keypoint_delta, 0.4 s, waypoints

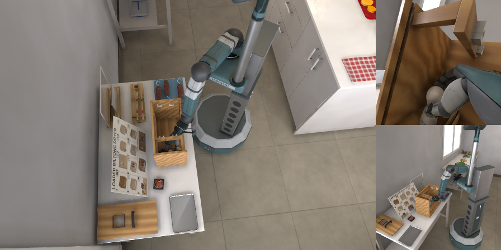R -87 1561 492, -10 73 -67, -77 -49 -42, 45, tips 15 15 125, 21 76 126, 4 75 126. Base. Camera 2426, 1 92 40, 100 -1 0

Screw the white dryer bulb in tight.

R544490462384521603453521548t500501500i500501500m500501500 B500500500
